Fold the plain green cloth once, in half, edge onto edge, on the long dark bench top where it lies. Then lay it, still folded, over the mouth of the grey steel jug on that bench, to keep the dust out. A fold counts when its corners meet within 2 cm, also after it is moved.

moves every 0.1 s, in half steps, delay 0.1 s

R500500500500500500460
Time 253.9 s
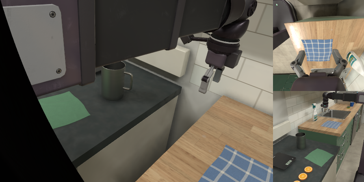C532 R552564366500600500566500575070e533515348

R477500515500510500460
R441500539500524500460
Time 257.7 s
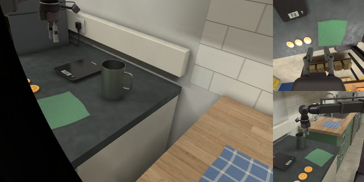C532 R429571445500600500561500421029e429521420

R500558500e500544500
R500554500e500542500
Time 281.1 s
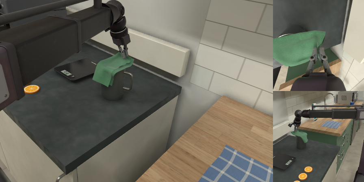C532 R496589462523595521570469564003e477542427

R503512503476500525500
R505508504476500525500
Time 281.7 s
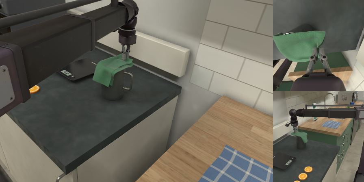C532 R497591463501600501574499568003e489542439

hold
hold
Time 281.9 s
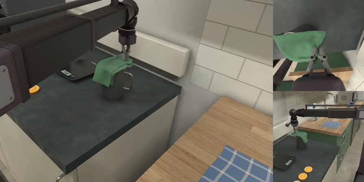C532 R496591463500600500574500568003e489542439

hold
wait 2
R505500504500500500526
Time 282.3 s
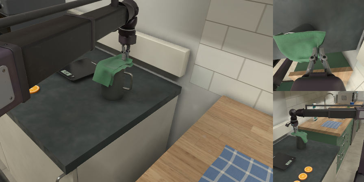C532 R496591463500600500574500568003e489542439

R508500506
R511500509
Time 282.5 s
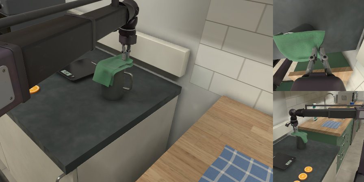C532 R497591464500600500574500568009e489542440

R511500509
hold
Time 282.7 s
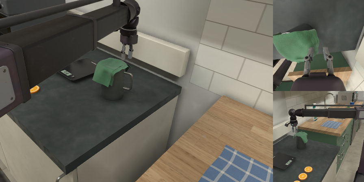C532 R498591465500600500574500568029e490542441

R502500501
hold
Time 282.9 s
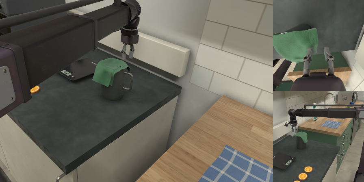C532 R499591465500600500574500568029e491542441

hold
hold
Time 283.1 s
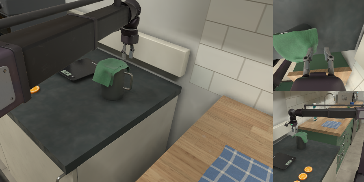C532 R499591465500600500574500568029e491542441

hold
hold
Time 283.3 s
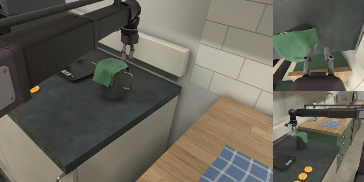C532 R499591465500600500574500568029e491542441

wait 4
R500494500e499494502
R500478500e499480502
R500462500e499464502
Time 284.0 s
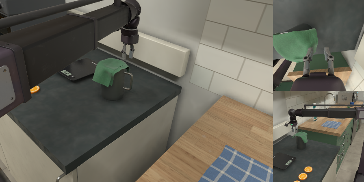C532 R499591465500600500574500568029e491542441

R500452500e499456502
R499450502e499456502
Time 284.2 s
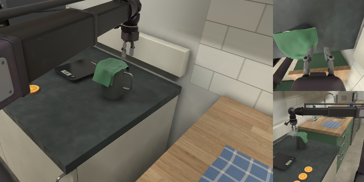C532 R499587465500600500574500568029e491538441

R499456502e499456502
R500468500e500468500
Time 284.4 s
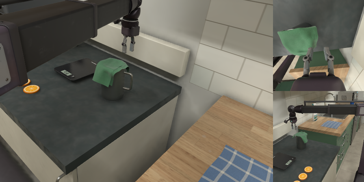C532 R499582465500600500574500568029e491533442

hold
hold
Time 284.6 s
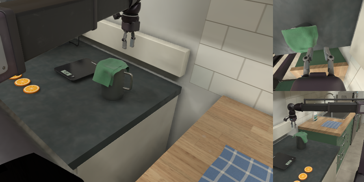C532 R499578465500600500574500568029e491529442

R512502461500500500540
R523500420500500500540
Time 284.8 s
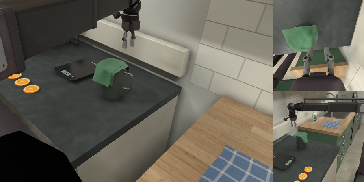C532 R499578465500600500574500568029e491529442

R527498403500500500539
R526498407
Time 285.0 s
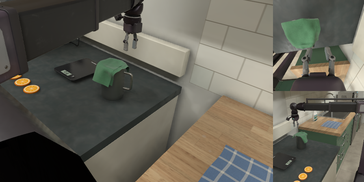C532 R502578457500600500574500568039e493529433

R527500410
R525500409
